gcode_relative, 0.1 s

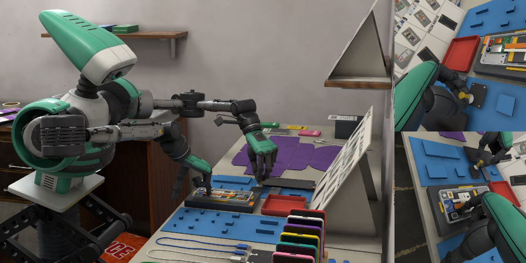R 448 -52 41, -9 1 -100, 70 71 -6, 68, tips 15 -13 123, 15 98 126, 6 44 74, -10 40 66, -21 39 60. L 604 116 47, 4 -3 -100, -70 71 -4, 4, tips 15 -37 125, 24 -56 126, 6 -56 125, -10 -43 56, -22 -42 51. Base. Camera 907 -1483 614, -29 92 -25, 96 29 -2

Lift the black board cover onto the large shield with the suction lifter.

T1 G91 G1 X-0.1 Y-0.6 Z2.1 A0.0 B0.0 C0.0 S68.4
T2 G91 G1 X0.0 Y0.0 Z0.0 A0.0 B0.0 C0.0 S0.0
